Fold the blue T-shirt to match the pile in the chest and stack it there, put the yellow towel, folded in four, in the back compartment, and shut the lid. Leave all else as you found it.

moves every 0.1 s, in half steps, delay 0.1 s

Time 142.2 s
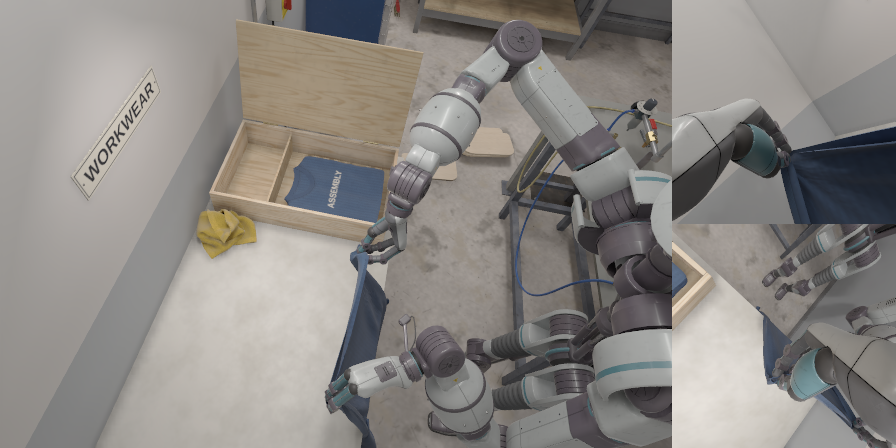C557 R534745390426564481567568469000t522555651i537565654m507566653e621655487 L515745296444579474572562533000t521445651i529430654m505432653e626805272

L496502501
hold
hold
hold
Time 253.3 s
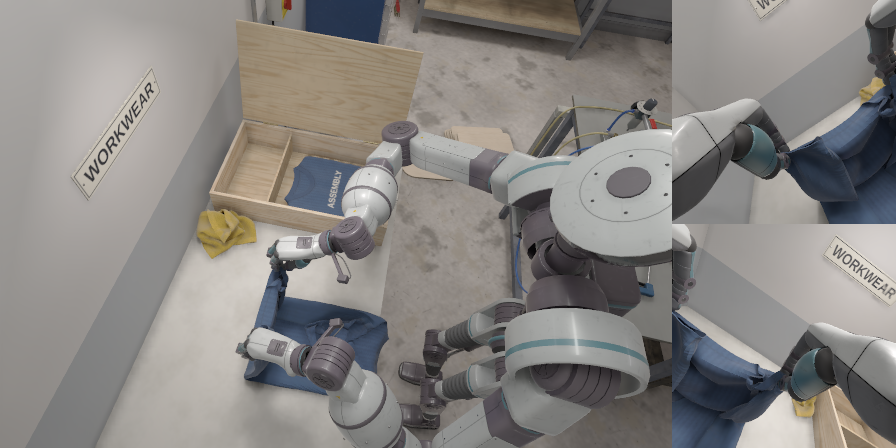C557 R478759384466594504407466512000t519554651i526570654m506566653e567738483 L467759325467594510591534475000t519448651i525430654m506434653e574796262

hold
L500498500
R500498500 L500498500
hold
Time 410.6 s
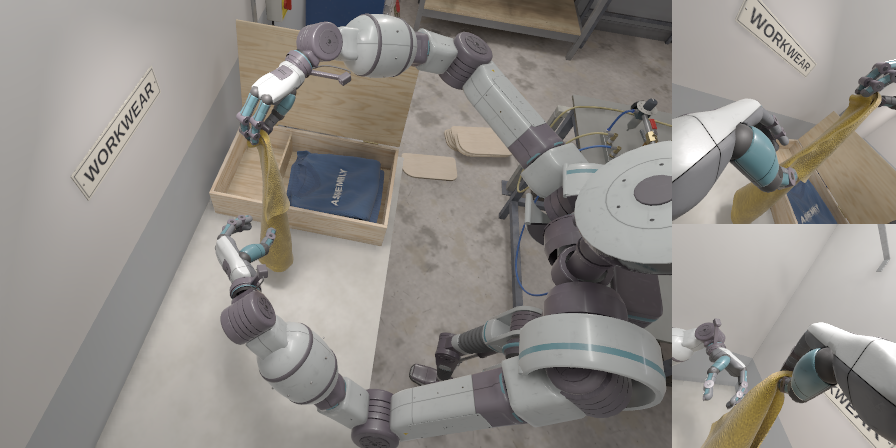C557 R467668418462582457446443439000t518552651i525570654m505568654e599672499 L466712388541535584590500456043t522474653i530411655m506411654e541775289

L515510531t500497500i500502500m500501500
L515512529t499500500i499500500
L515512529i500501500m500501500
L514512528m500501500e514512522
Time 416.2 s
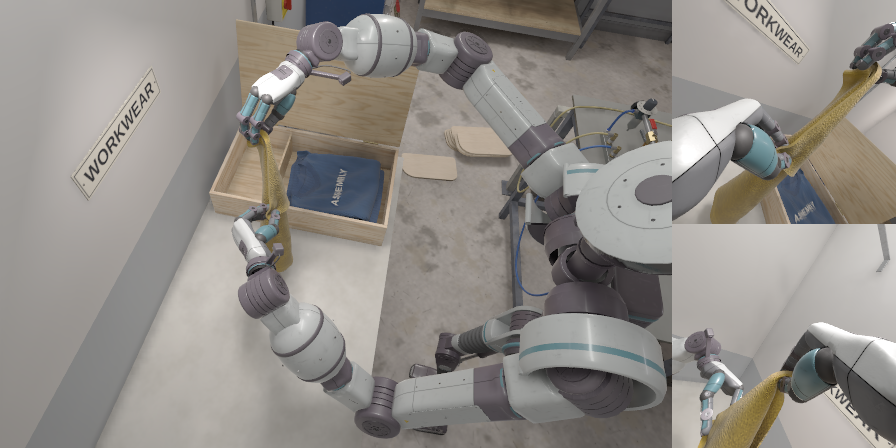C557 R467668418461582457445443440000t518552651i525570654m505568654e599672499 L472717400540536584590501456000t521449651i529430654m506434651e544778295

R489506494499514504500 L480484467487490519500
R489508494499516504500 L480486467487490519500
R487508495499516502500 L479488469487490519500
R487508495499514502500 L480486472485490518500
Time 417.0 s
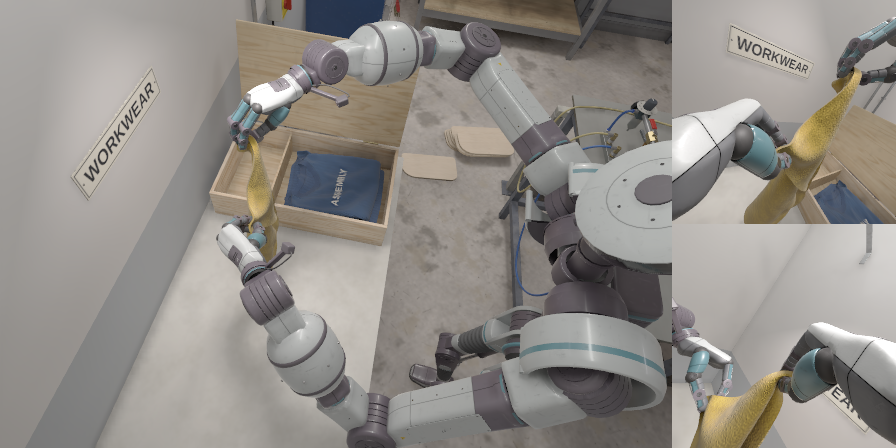C557 R460672417449579466435439454000t518552651i525570654m505568654e603664499 L462712386515560578593519468000t521448651i529430654m506434651e538770283

R489510496499516502500e511442487 L480482472487490519500
R489512496499516504500 L480484472486490516500
R487514495499516504500e509426475 L478484471486490516500
R489514496499514502500e506426470 L478484471487492519500
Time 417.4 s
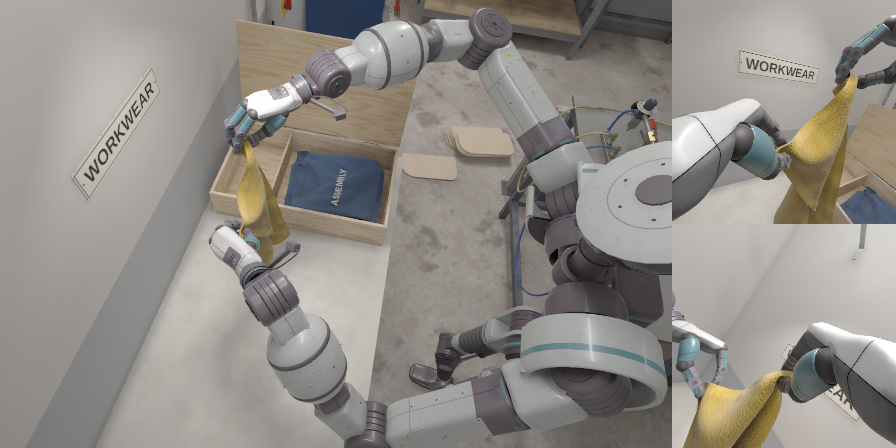C557 R458674416444578471432437462000t518552651i525570654m505568654e605650496 L457708380501569572592528472000t521448651i529430654m506434651e535765278

R491514495502512501500e502450477 L481486474488492517500i500522491
R492508497501512503500e498474487 L484484478491492514500
R491514495499512502500e490508499 L485488482489492513500
R488514492499512502500e481548512 L481486481488492515500t504471487m501505498
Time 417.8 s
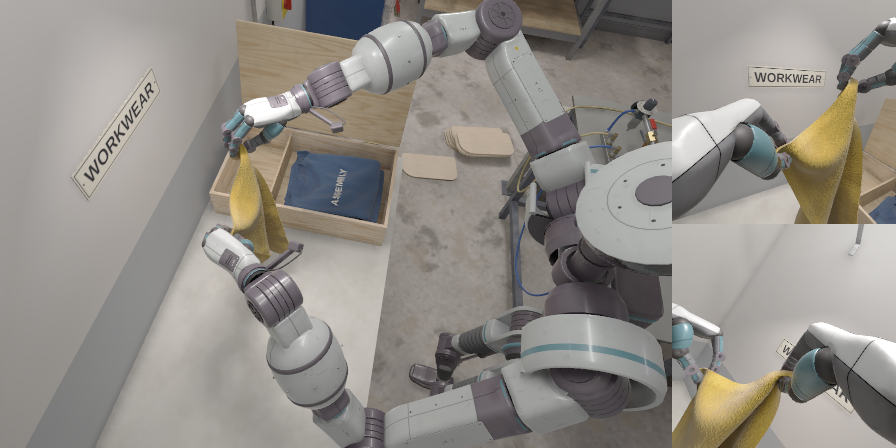C557 R456678415441577476430436468000t518552651i525570654m505568654e604645493 L453706374489574566590536475000t522449651i529430654m506434652e533763274

R485508495499514504500e478572520 L480476478487492519500
R485518495499516504500e475574517 L481484476487492519500
R486516493499516504500e475564510 L479482476487490519500i500523490m500506497
R489510490499516504500e478550503 L479478476487490519500
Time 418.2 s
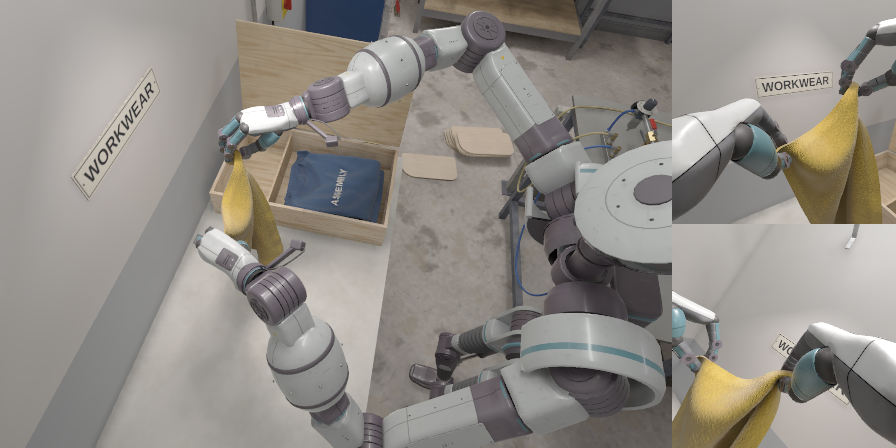C557 R452680414437576482428435476000t518552651i525570654m505568654e599658495 L447702369474578558586546477000t522448651i529430654m506434652e531759271

R489516490499516504500e477544498 L481480476487492519500
R487516489499516504500 L481480476487492519500
R487520489499516504500 L480486478488490517500
R486518487499514504500 L479486480487490519500
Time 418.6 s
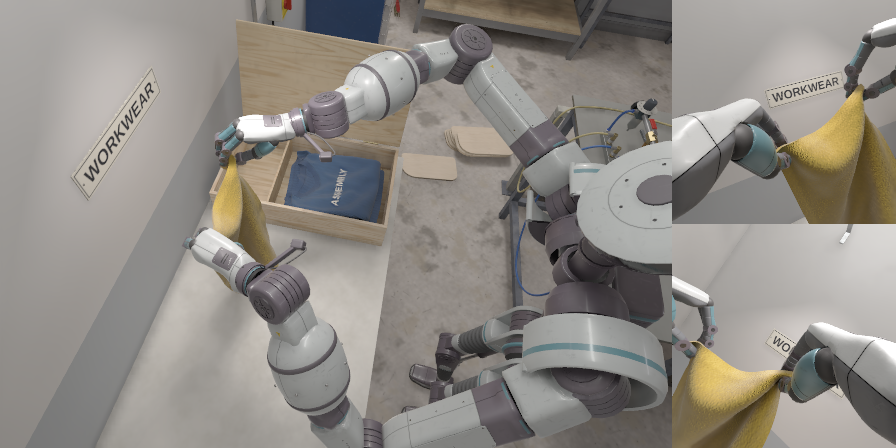C557 R450684412434574489427433486000t518552651i525570654m505568654e594666494 L443698364460578548581555478000t521448651i529430654m506434652e531755267

R486514487499514504500 L479484482487490519500
R486514487499516502500 L479482480487490519500
R486514485499516502500 L481482481485490518500
R484516484501514504500 L481482481485492518500
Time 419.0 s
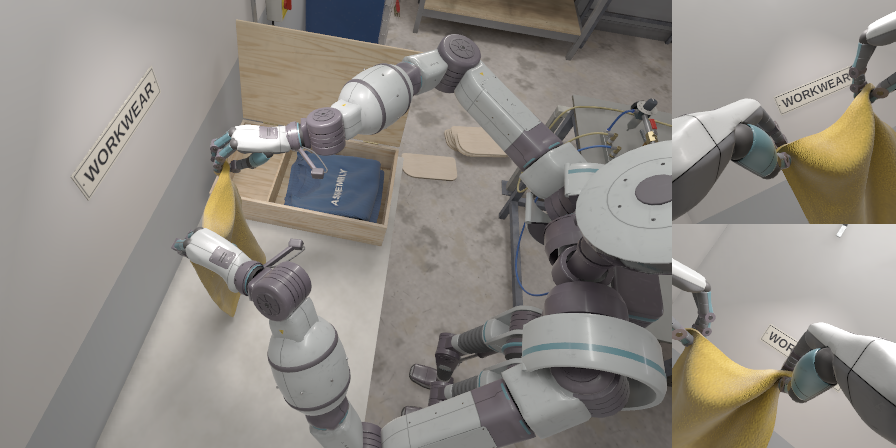C557 R446687409432573495427431494000t518552651i525570654m505568654e588671491 L437694359447576536574563477000t521448651i529430654m506434652e530753265

R484516484501514504500 L481484483487492519500
R486518485499516502500 L481488483487490519500
R488512487499514502500 L482488485490492518500
R493506491499508502500 L491490490495496509500
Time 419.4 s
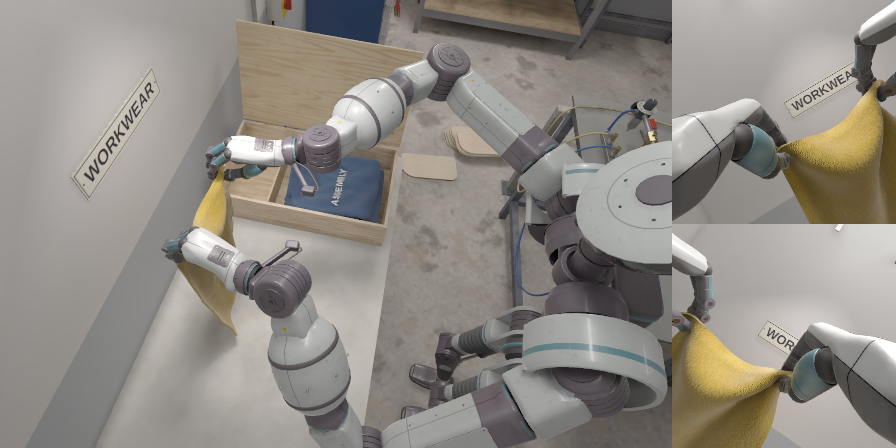C557 R443690407430571501429430501000t518552651i525570654m505568654e583674488 L433691356436572527568569476000t521448651i529430654m506434652e529751264

hold
hold
hold
hold
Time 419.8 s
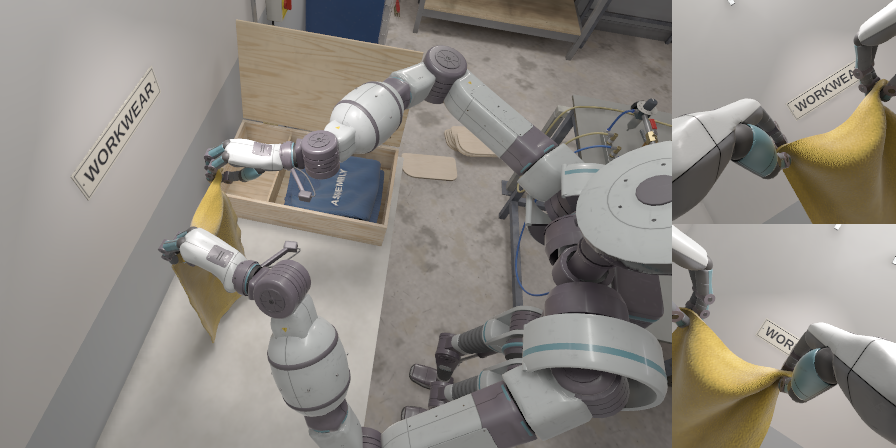C557 R443690406430571503429430503000t518552651i525570654m505568654e581675487 L433690355434571525567571476000t521448651i529430654m506434652e529751263

hold
hold
R500500500
hold
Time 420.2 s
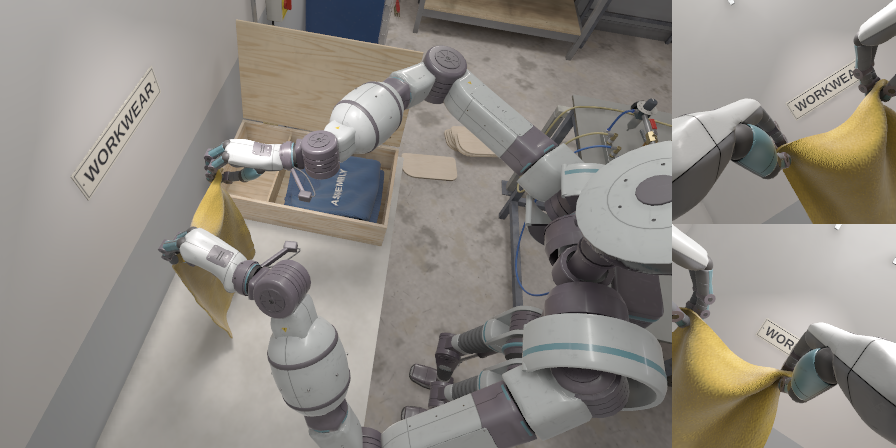C557 R443690406430571503429430503000t518552651i525570654m505568654e581675487 L432690355434571525567571476000t521448651i529430654m506434652e529751263

hold
hold
hold
hold
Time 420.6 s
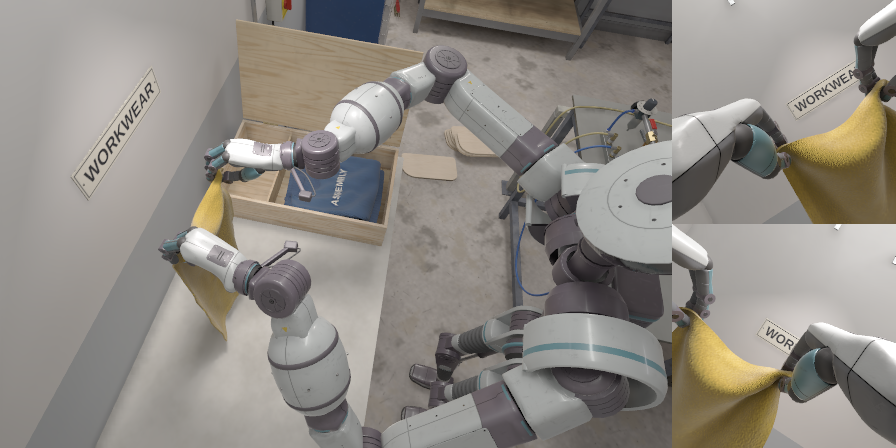C557 R443690406430571503429430503000t518552651i525570654m505568654e581675487 L433690355434571525567571476000t521448651i529430654m506434652e529751263

hold
L500500500
hold
hold
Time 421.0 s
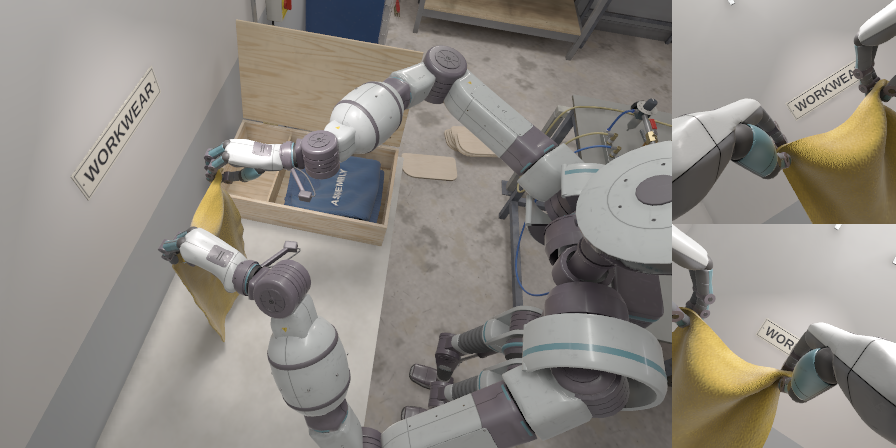C557 R443690406430571503429430503000t518552651i525570654m505568654e581675487 L432690355434571525567571476000t521448651i529430654m506434652e529751263

hold
hold
hold
hold
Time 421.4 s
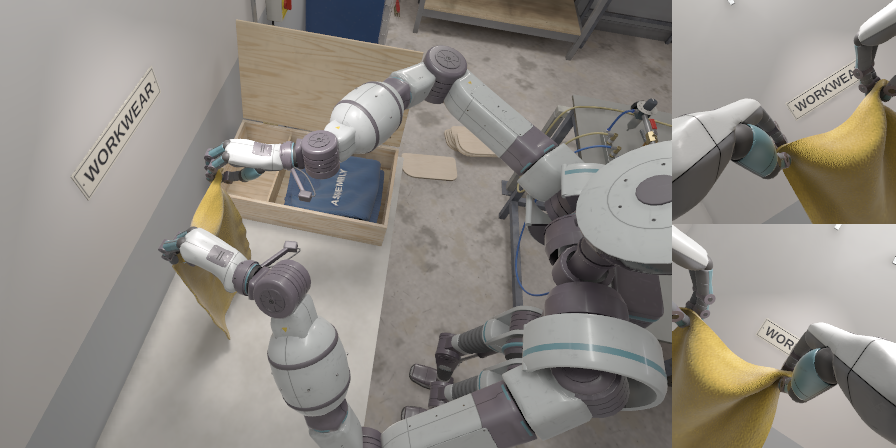C557 R443690406430571503429430503000t518552651i525570654m505568654e581675487 L432690355434571525567571476000t521448651i529430654m506434652e529751263

hold
hold
hold
hold
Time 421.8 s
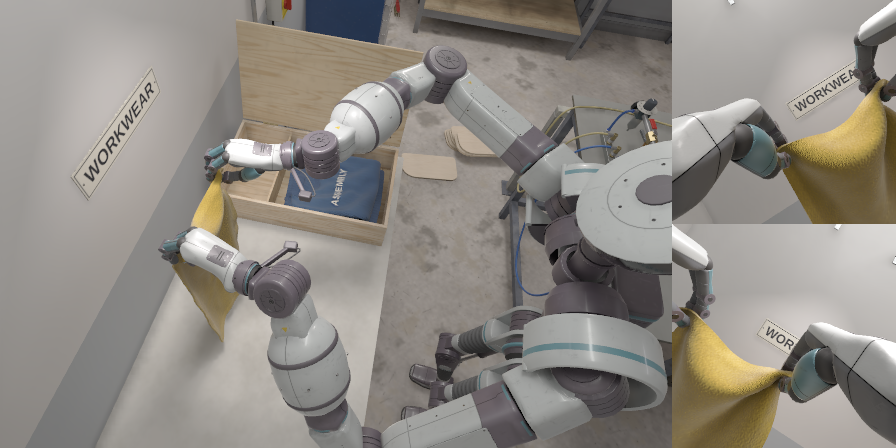C557 R443690406430571503429430503000t518552651i525570654m505568654e581675487 L432690355434571525567571476000t521448651i529430654m506434652e529751263

hold
hold
hold
hold
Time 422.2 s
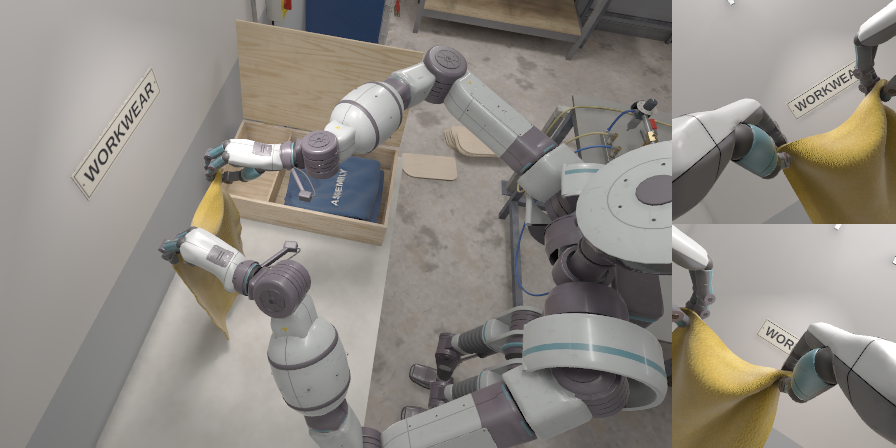C557 R443690406430571503429430503000t518552651i525570654m505568654e581675487 L432690355434571525567571476000t521448651i529430654m506434652e529751263

hold
hold
hold
hold
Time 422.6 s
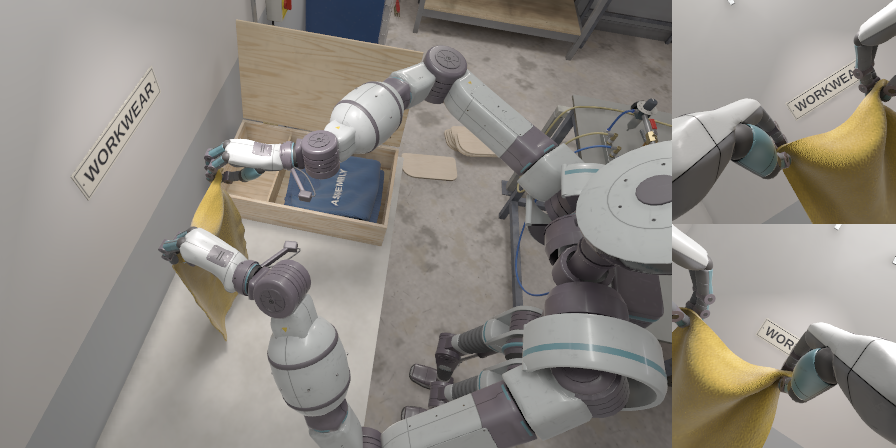C557 R443690406430571503429430503000t518552651i525570654m505568654e581675487 L432690355434571525567571476000t521448651i529430654m506434652e529751263

hold
hold
hold
hold
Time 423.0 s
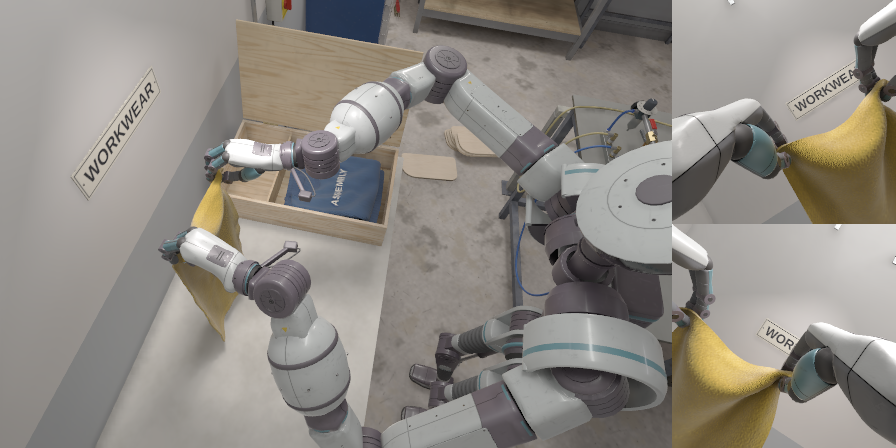C557 R443690406430571503429430503000t518552651i525570654m505568654e581675487 L432690355434571525567571476000t521448651i529430654m506434652e529751263

hold
hold
hold
hold
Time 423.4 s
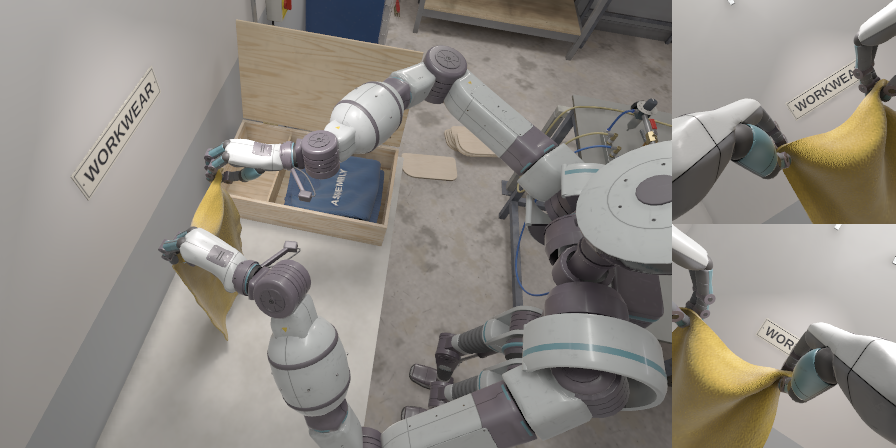C557 R443690406430571503429430503000t518552651i525570654m505568654e581675487 L432690355434571525567571476000t521448651i529430654m506434652e529751263

hold
hold
Le501516522
Re500494500 L499498502499500502500e503532546
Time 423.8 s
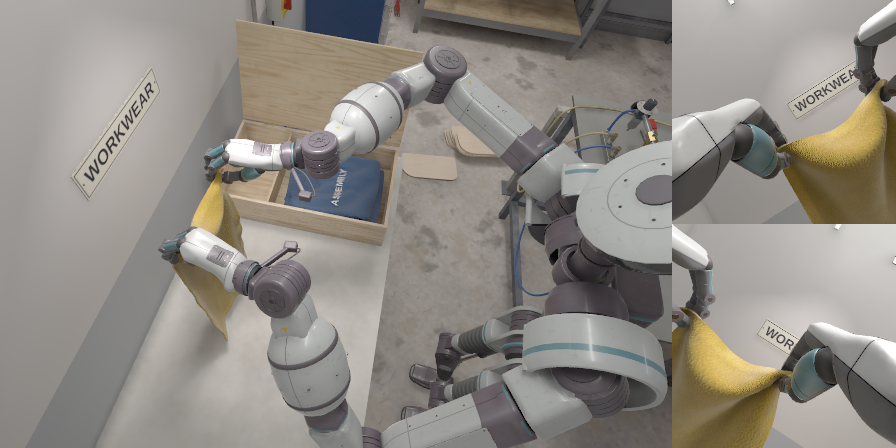C557 R443690406430571503429430503000t518552651i525570654m505568654e581675487 L432690354434571525566571476000t521448651i529430654m506434652e529752264

Le507540560
Le507536564
Le509534567
Le510532569
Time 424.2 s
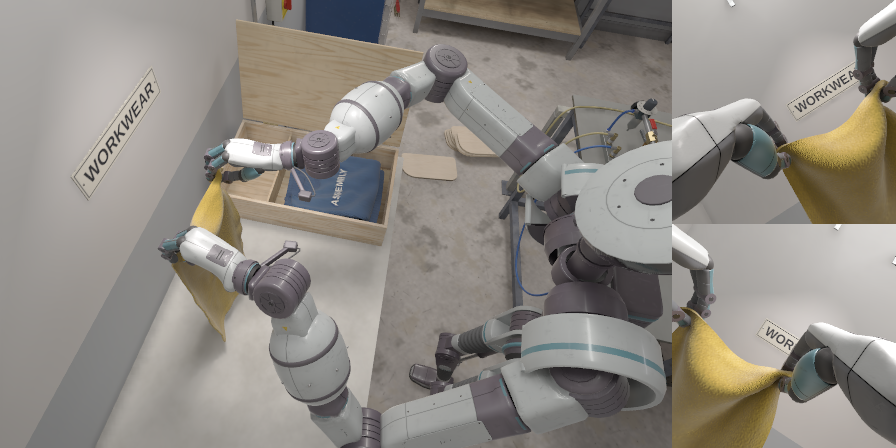C557 R443690406430571503429430503000t518552651i525570654m505568654e581674487 L432690355434571525566571475000t521448651i529430654m506434652e531760278

L500498500e509528571
Le511524572
Le511520559
hold
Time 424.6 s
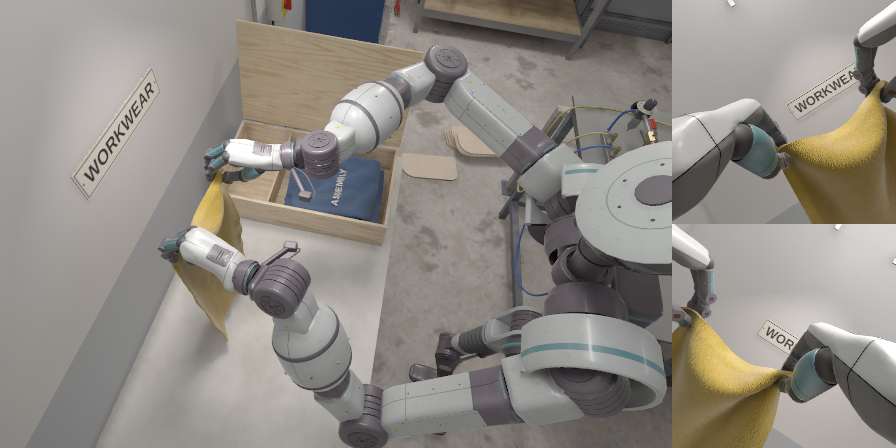C557 R443690406430571503429430503000t518552651i525570654m505568654e581674487 L432690355434571525566571475000t521448651i529430654m506434652e533766292

hold
hold
hold
hold
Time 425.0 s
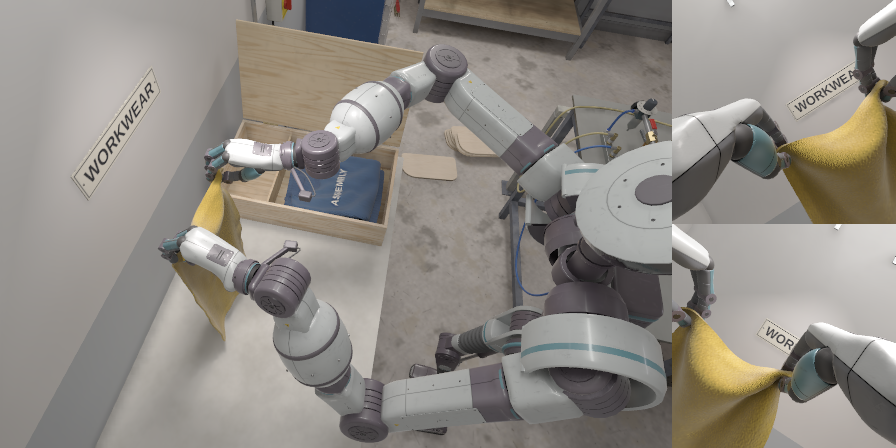C557 R443690406430571503429430503000t518552651i525570654m505568654e581674487 L432690355434571525566571476000t521448651i528430654m506434652e534766292

hold
R507514498501500504500 L507514492501500503500
R515528493500500506500 L513528481501500504500
R520538490499500508500 L519538477502500507500
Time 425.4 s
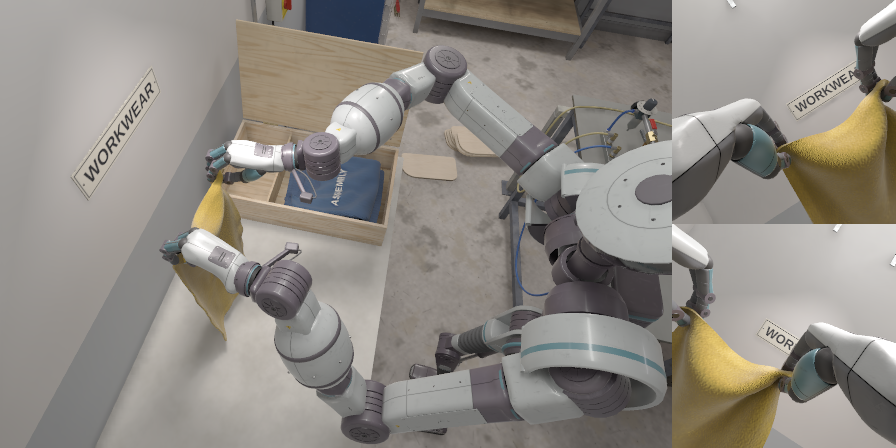C557 R444694406428570503430428503000t518552651i525570654m505568654e581677487 L434694353433570525565572476000t521448651i529430654m506434652e536769290

R522532491501500509500e505530510 L520530479502500507500
R525534494502500507500e507526509 L524534485502500507500
R527534495500500506500e509530510 L527534490502500507500
R529532495499500508500e509532510 L530532493502500507500
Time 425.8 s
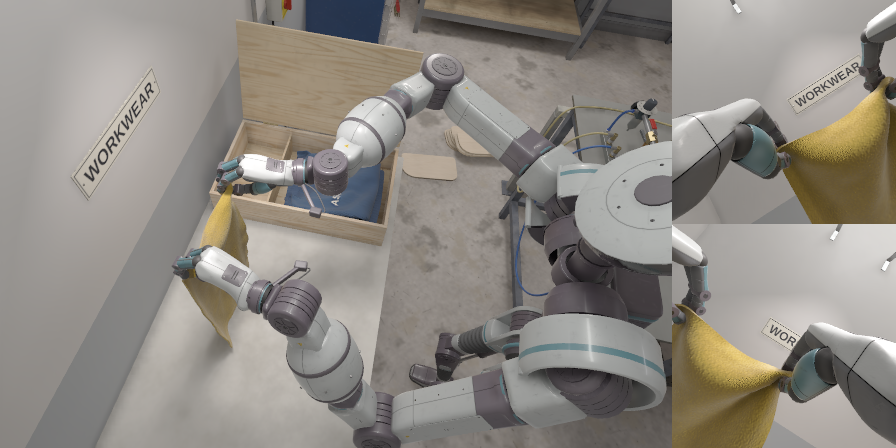C557 R449700404424565503435424502000t518552651i525570654m505568654e583684490 L438700349429565526561576477000t521448651i529430654m506434652e545778286

R532534494499500508500e511532512 L532534494502500505500
R532536494500500506500 L532536494502500505500
R532532494500500506500 L532532494504500508500
R532532492500500506500 L532530494502500507500
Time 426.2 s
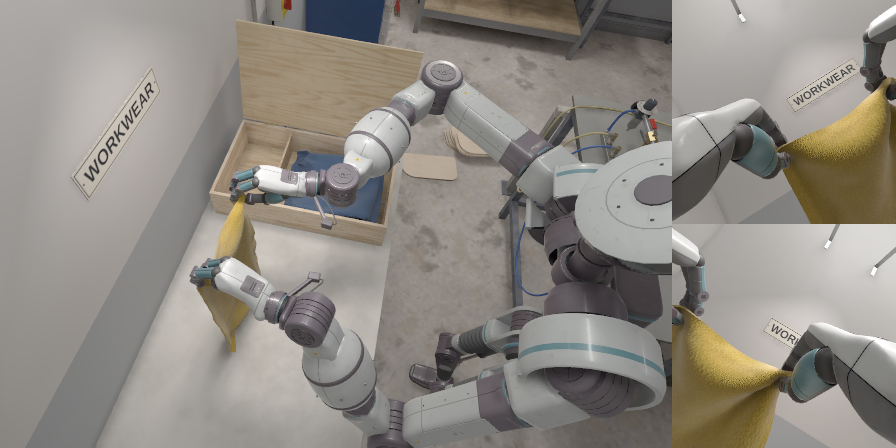C557 R456707403421561503439421502000t518552651i525570654m505568654e586691492 L445707348426561527558579479000t521448651i528430654m506434652e554786283

R532534492500502506500 L534532495502500507500
R534532495500500506500e511524506 L534532495502500505500
R534534495500500506500 L534534493502500505500
R534532495501500504500 L536532493502500505500
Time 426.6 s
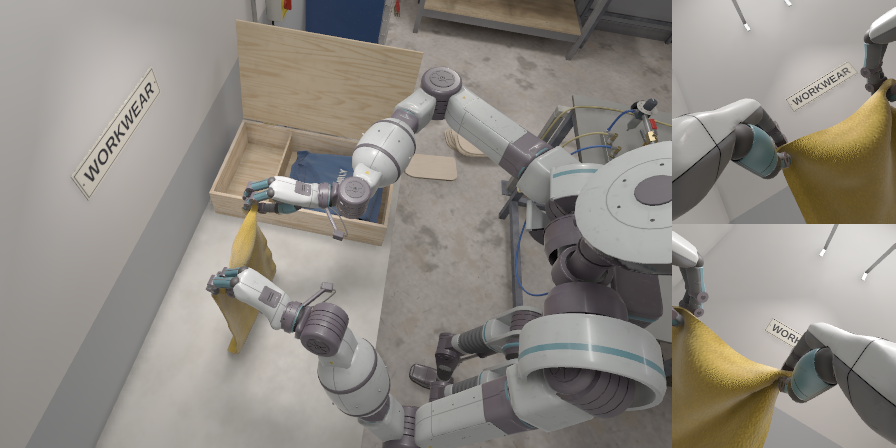C557 R463714401418557504443418502000t518552651i525570654m505568654e588697494 L452714346423557528554582480000t521448651i528430654m506434652e565793281

R535536491501500504500 L535536495501500504500
R534530493500500506500 L534532495501500504500
R534532493500500506500e511524506 L534532495502500505500
R534532495501500504500e509520503 L534532493502500505500
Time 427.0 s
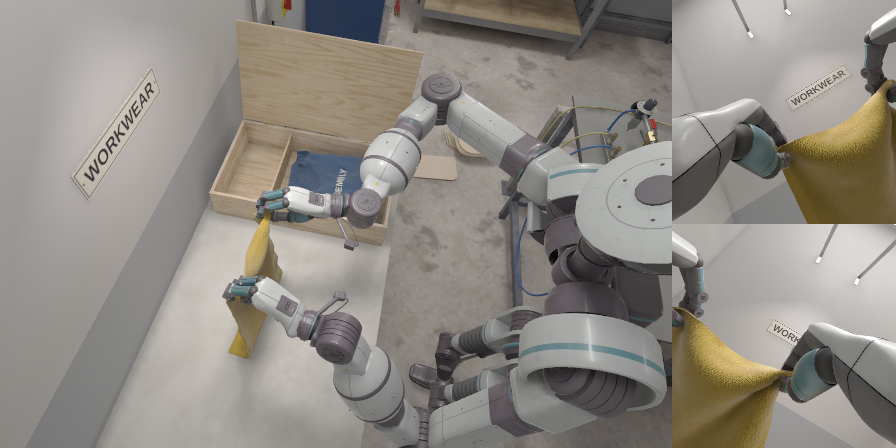C557 R470721400416554503446416502000t518552651i525570654m505568654e591704496 L459721345421554529551584481000t521448651i528430654m506434652e577800279

R534532493501500504500e509524503 L536532493502500505500
R534532493501500504500e509528503 L536530493502502505500
R535534491501500504500e510528501 L534534493501502504500
R534532493500500506500e510528501 L534532493501500504500
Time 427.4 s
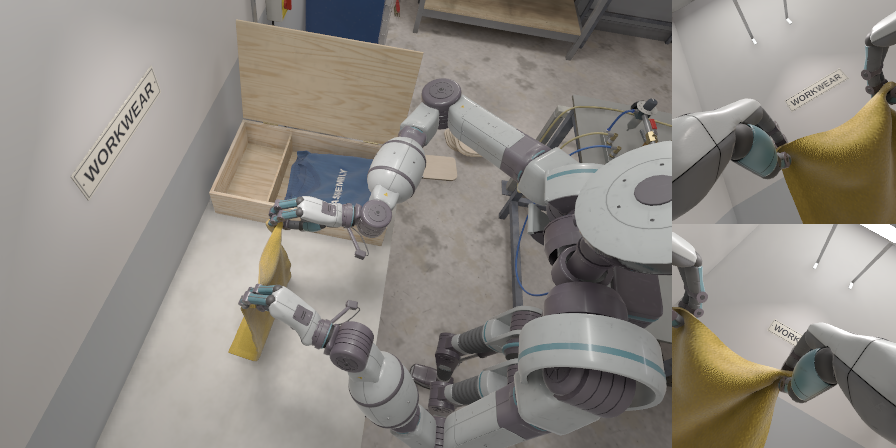C557 R478728398414551504449414502000t518552651i525570654m505568654e593709496 L467728343419551530548586482000t521448651i528430654m506434652e589805276

R534532493500500506500e512526502 L534530495502500505500
R534538495501500504500 L535536495502500505500
R534530495500500506500 L535532495502500505500
R534534493 L534536495501500503500
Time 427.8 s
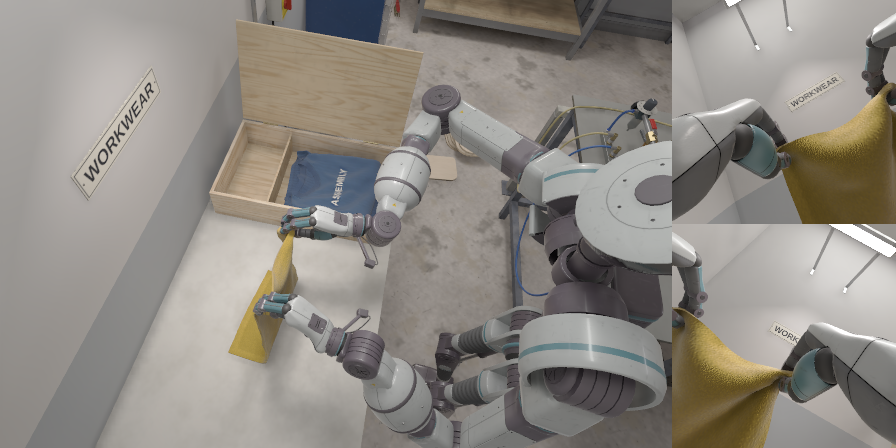C557 R485735397412547504453412502000t518552651i525570654m505568654e596715497 L474735342417547530544588484000t521448651i528430654m506434652e603808274

R534538493e509526499 L534534493501500503500
R534536493501500503500e509522499 L534534493501500503500
R534536493501500504500e509526499 L534538493501500503500
R534536493e510528497 L534538495501500503500
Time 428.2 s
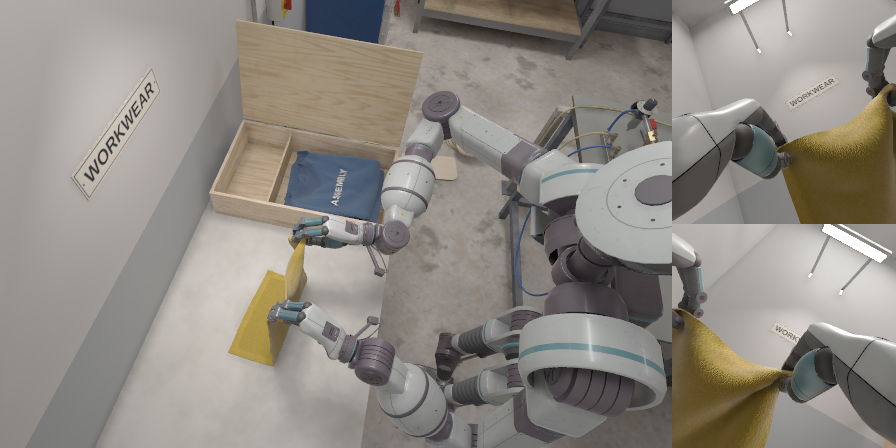C557 R492742395411545504455411501000t518552651i525570654m505568654e598721497 L481742341416545531543589484000t521448651i528430654m506434652e617810273

R534538493499500502500e510528497 L534538495501500503500
R534534493e510526497 L534534493
R534540493501500503500e510528497 L534538493501500503500
R534538493501500504500e510528495 L534536493
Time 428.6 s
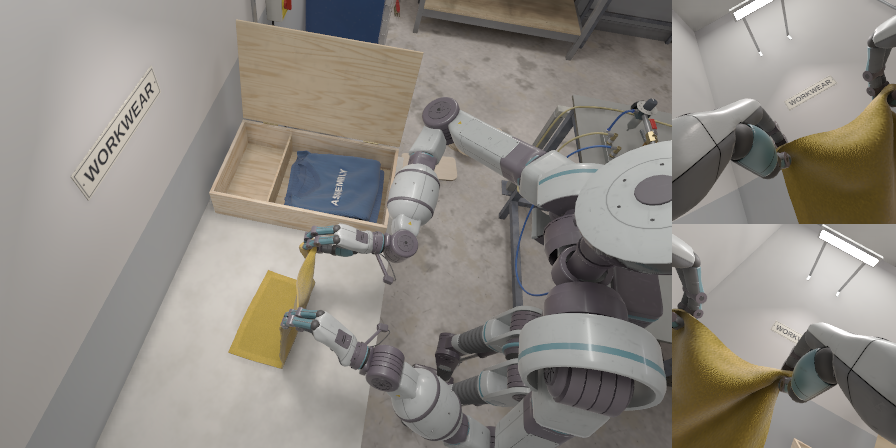C557 R499749394410544504456410502000t518552651i525570654m505568654e600725497 L488749339416544531541590485000t521448651i528430654m506434652e627810272

R534536493 L534536493501500503500
R534536493499500502500 L534538495
R534538493 L535540495501500503500
R532538494501500503500e508526494 L534536495
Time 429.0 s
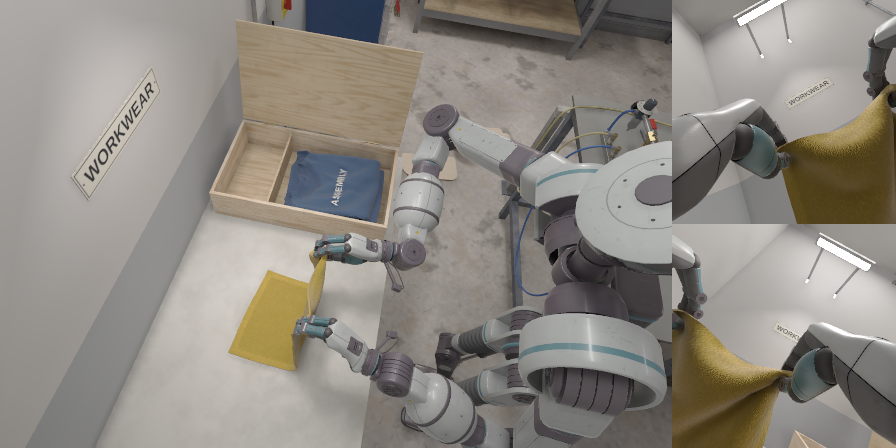C557 R507758392409542504458409502000t518552651i525570654m505568654e603733496 L496758338415542531539591486000t521448651i528429654m506434652e645809271

R532536494e506522494 L532536494501500503500
R532536494e508522494 L530534493500500500500
R530534493e510522495 L532534494
R530534493499500497500e510522495 L532534494499500497500
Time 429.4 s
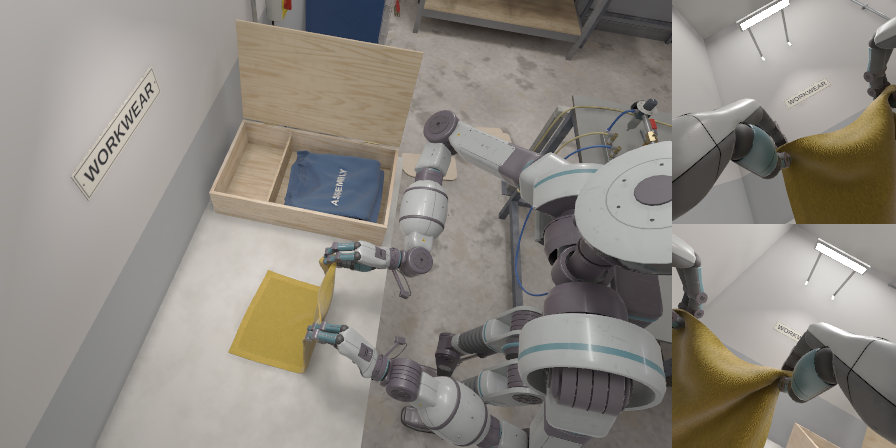C557 R514766391409541504459409501000t518552651i525570654m505568654e605737495 L503765336414541531539591486000t521448651i528429654m506434652e657807270

R530532493e510520495 L529534495
R529532495499502497500e510518495 L527532495499502497500
R527532495e510518495 L527532495499502496500
R528534493501500496500e510520497 L530534493
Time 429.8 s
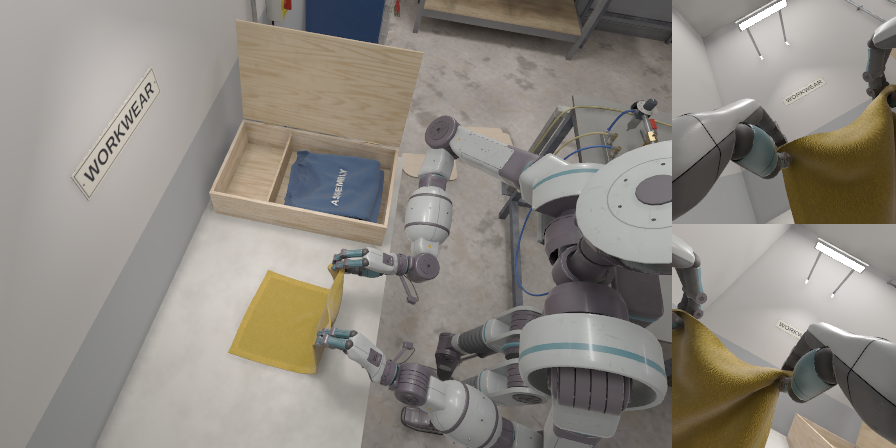C557 R519772390410543504458409502000t518552651i525570654m505568654e607741494 L509772335415543531540590485000t521448651i528429654m506434652e664804269

R530534493e510520497 L530532493
R529534495499500497500e510520497 L529532495499500497500
R527530495499500497500 L529530495
R529534495 L529534495499500497500
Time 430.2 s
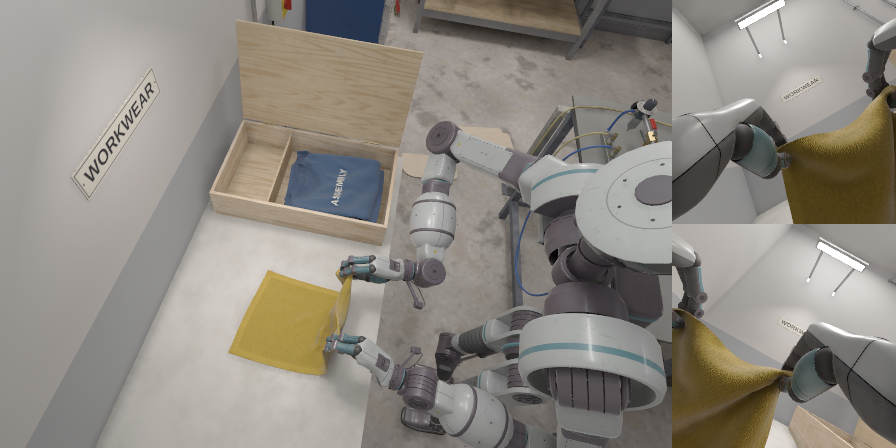C557 R526780388411545504455411502000t518552651i525570654m505568654e610746493 L516780334416545531542589484000t521448651i528429654m506434652e675800267

R529532495501500496500 L528532493499500496500
R530532493 L530532493
R530532493499500497500e506516494 L530534493499500497500
R532532494499500496500 L532532494498500495500
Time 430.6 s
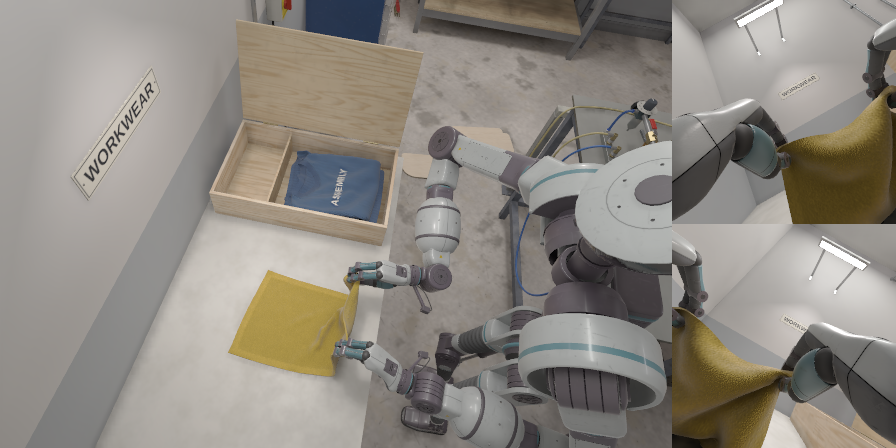C557 R533787387412546504454411502000t518552651i525570654m505568654e612750492 L522787332417547531544588484000t521448651i528430654m506434652e683796267

R532530494500500494500 L532530494498500493500
R532532492499500491500 L532532494498500493500
R532532492499500491500 L532532494496500492500
R534532493501500492500e508514494 L534532495496500492500
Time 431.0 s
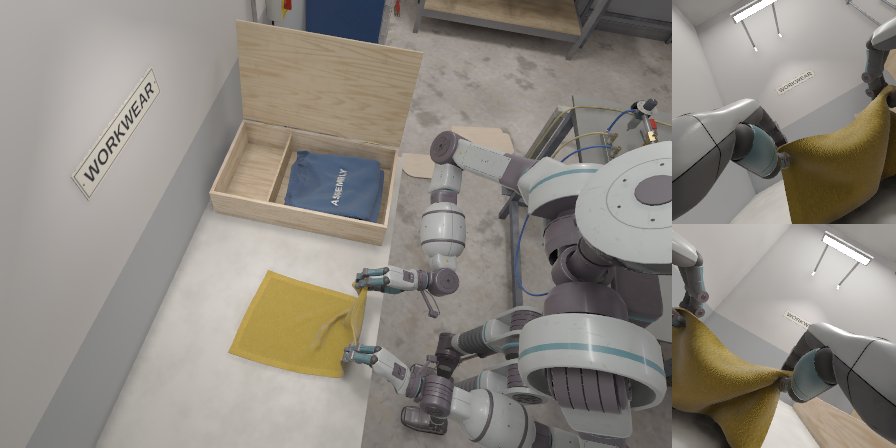C557 R540794385414551504449414502000t518552651i525570654m505568654e615754491 L529794331420552530548586482000t521448651i528430654m506434652e690791265

R534532495501500492500e506512494 L534530495498500493500
R532532492499500491500e510514495 L534532493498500493500
R532532492499500491500e513516494 L534532493496500492500
R534530493501500492500e513516494 L532530492496500492500
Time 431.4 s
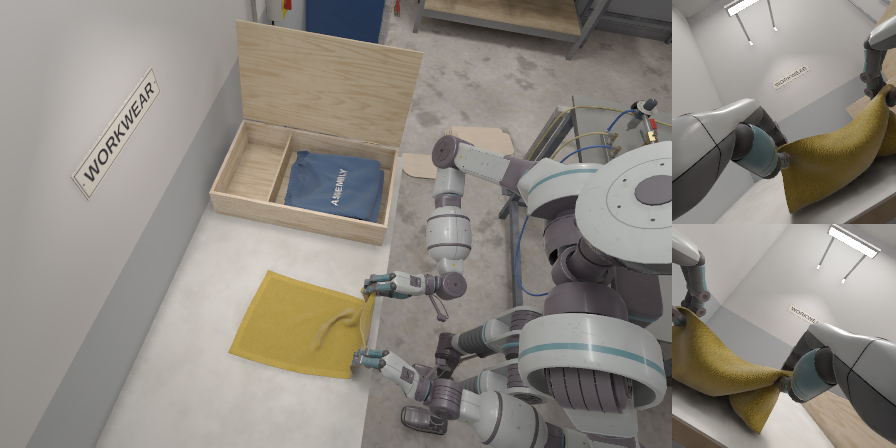C557 R547801384417556504444417502000t518552651i525570654m505568654e617757490 L537801330422556528553583480000t521448651i528430654m506434652e697786264

R534532493501500492500e513516494 L532530494499500491500
R532532494499500491500e511516493 L532532494498500493500
R530528493498500493500e511514493 L532530494496500492500
R520518496499500496500 L520518496
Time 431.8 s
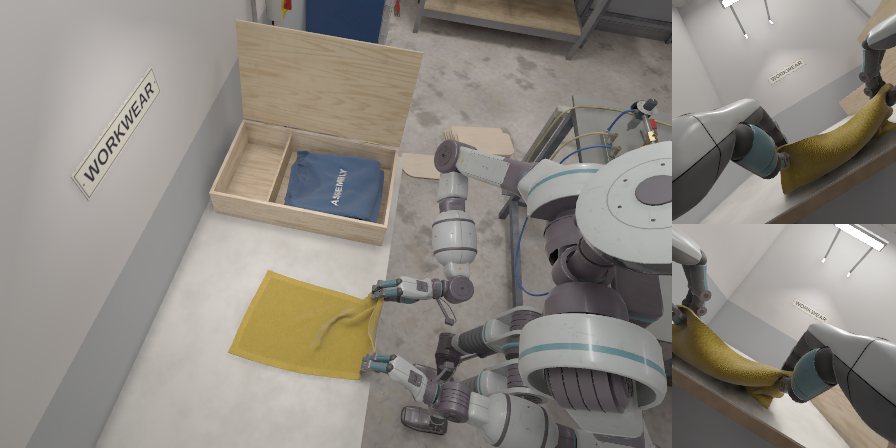C557 R554808383421561503439421502000t518552651i525570654m505568654e620760489 L544808328426561527557579479000t521448651i528430654m506434652e703781264

hold
hold
hold
hold
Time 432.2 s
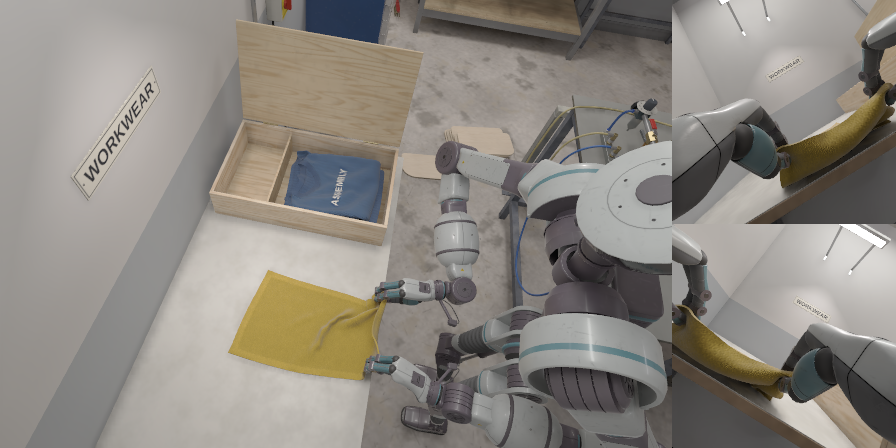C557 R555809383421561504439421502000t518552651i525570654m505568654e620760489 L545809328426562527558579478000t521448651i528430654m506434652e704781264

L500500500
R503500499
hold
hold
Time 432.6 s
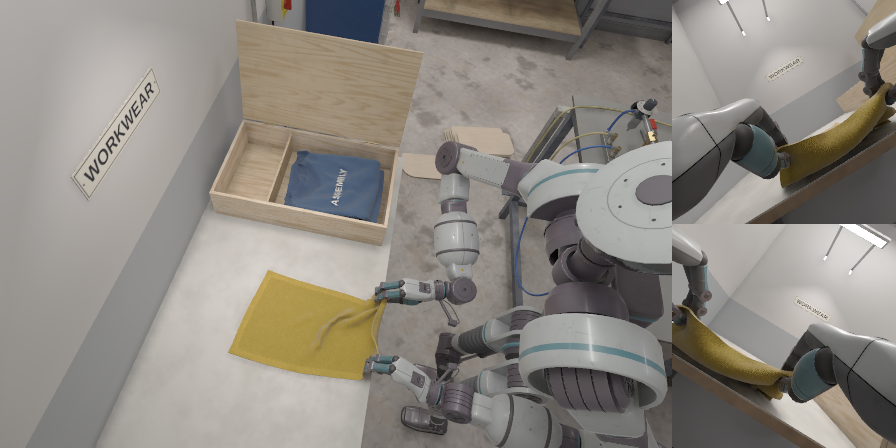C557 R555809382421561504439421502000t518552651i525570654m505568654e621760489 L545809328426562527558579478000t521448651i528430654m506434652e704781264

hold
R499486497501504504500 L492488493502498505500
R499472496502506507500 L485474488504498508500
R498466495503508510500e510518491 L482468485504498508500
R497468497503508510500e522524491 L481468487503498510500
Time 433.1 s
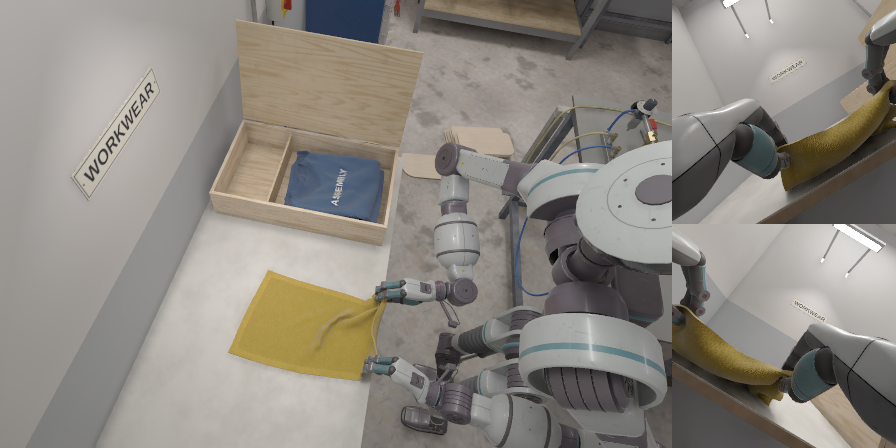C557 R555805382419559506441419503000t518552651i525570654m505568654e621763487 L543805327424559527555581480000t521448651i528430654m506434652e703782263

R497468497503508510500e516522491 L481470487503496510500
R494468498503506510500e499514489 L481470489503496510500
R489466496502506507500e490504492 L477468492
R486468497503504503500e487500494 L475470493501498504500
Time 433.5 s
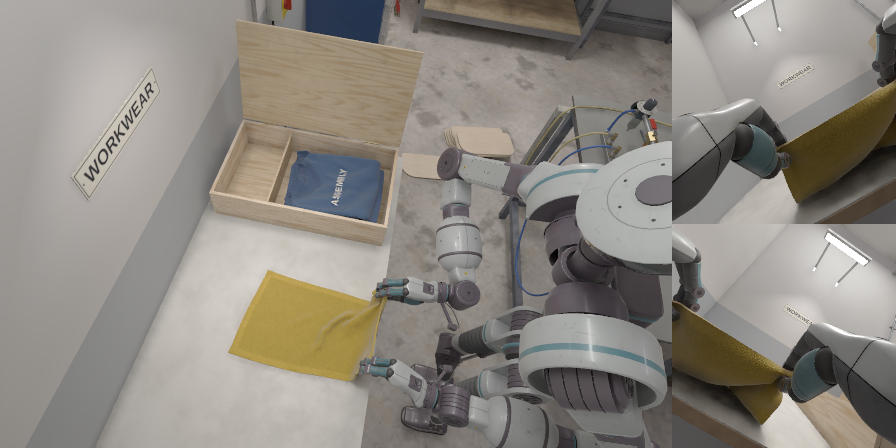C557 R554799381416554511446416504000t518552651i525570654m505568654e623766486 L539799324420554527551584483000t521448651i528430654m506434652e701783265

R484468499501504503500e485498495 L475468493501498503500
R484470499501504503500 L476470496501496503500
R482466498501504503500 L475464498
R481468500501504503500 L476468496
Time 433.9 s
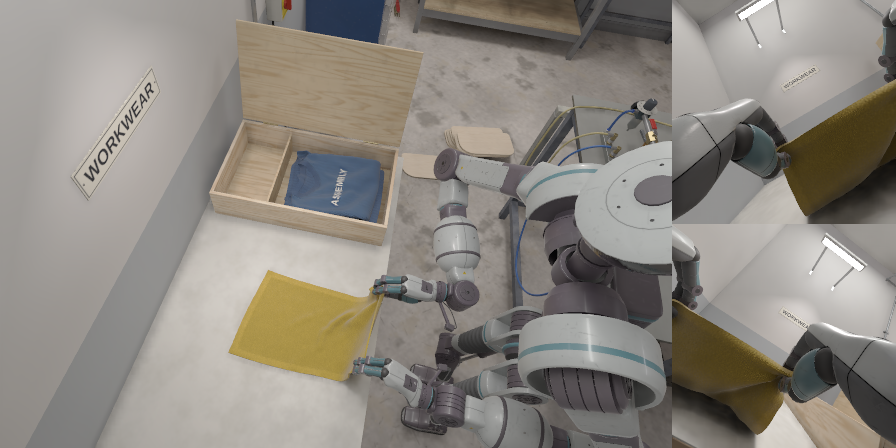C557 R550791381416552515449414505000t518552651i525570654m505568654e619766484 L533791323418551526549586485000t521448651i529430654m506434652e696787266

R481468500501504503500e500506494 L476468496499498502500
R482468498502504501500e513514494 L474468495501498503500
R481470500502506501500e506510494 L473470497501498503500
R478470503e491500495 L471470498
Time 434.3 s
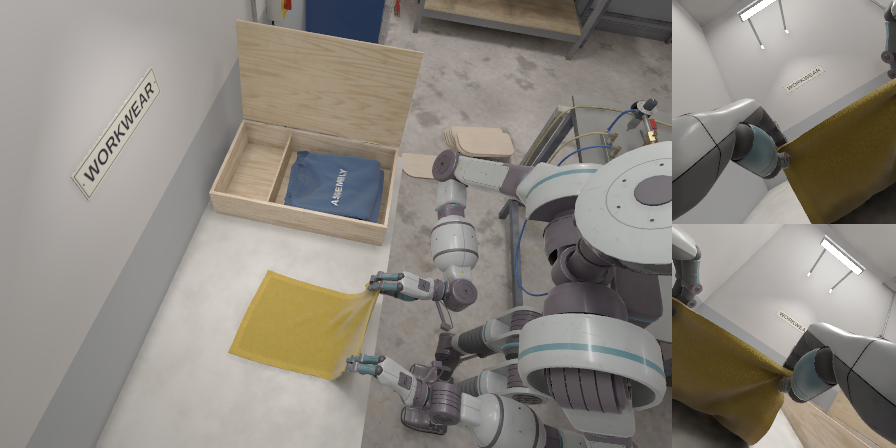C557 R546784381416551518449414506000t518552651i525570654m505568654e619767483 L527784322417550525548586486000t521448651i529430654m506434652e691791265

R471474505503504499500e482492498 L466474501499498497500
R466480507503504492500e478492497 L461478503497498490500
R459476509501506490500e475486498 L456478506497500490500
R457480508500506487500e475486498 L456482506497500490500
